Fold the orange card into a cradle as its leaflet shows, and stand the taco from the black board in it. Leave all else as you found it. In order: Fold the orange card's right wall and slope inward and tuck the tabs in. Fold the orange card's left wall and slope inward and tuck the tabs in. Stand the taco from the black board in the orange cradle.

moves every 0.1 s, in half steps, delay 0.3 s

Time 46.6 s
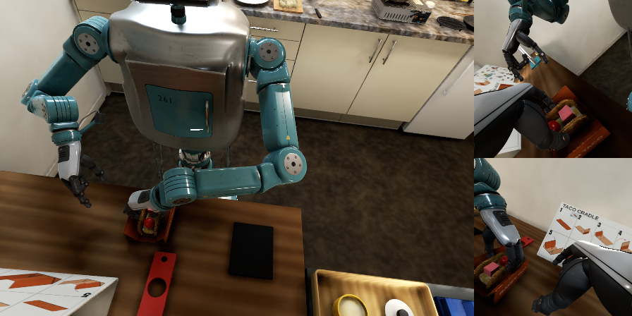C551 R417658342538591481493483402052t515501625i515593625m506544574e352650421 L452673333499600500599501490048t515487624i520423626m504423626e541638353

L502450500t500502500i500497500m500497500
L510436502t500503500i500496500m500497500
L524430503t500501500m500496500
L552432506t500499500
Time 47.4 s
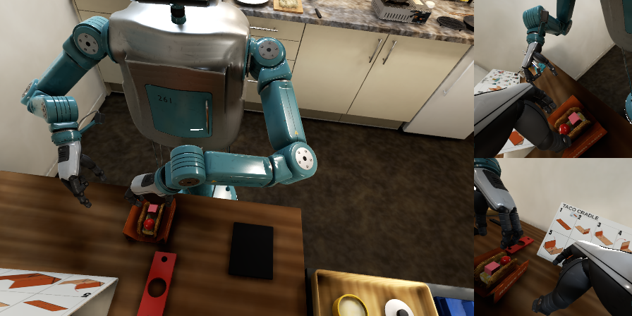C551 R417658342538590481493483402052t515501625i515593625m506544574e352650421 L462653334499600500599501490057t515490624i521418626m504417626e549629351

L576490511
L554496508
L534498504
L516498501
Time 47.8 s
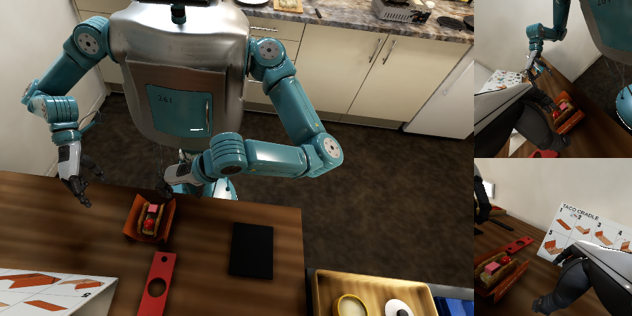C551 R417658342538590481493483402052t515501625i515593625m506544574e352650421 L481648337499600500599501490057t515489624i521418626m504417626e565627357

hold
hold
hold
hold
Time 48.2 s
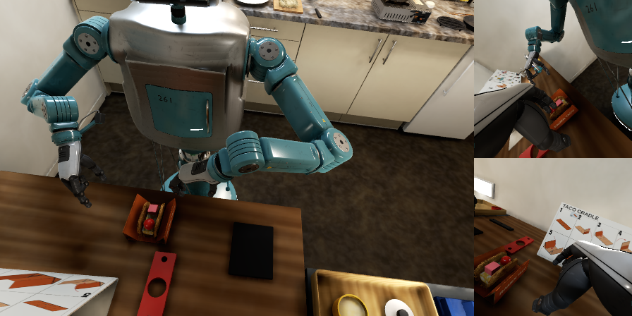C551 R417658342538591481493483402052t515501625i515593625m506544574e352650421 L485647338499600500599501490057t515489624i521418626m504417626e569626360

hold
hold
hold
hold
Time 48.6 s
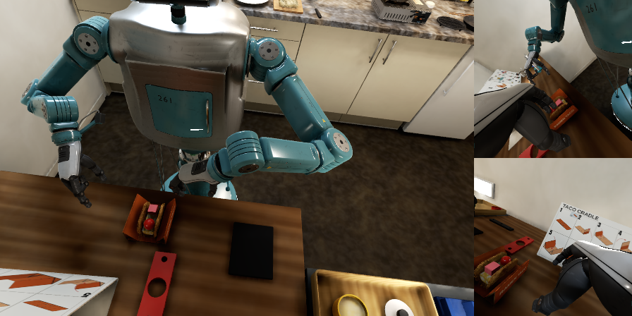C551 R417658342538591481493483402052t515501625i515593625m506544574e352650421 L485647338499600500599501490057t515489624i521418626m504417626e569626359

hold
hold
hold
hold
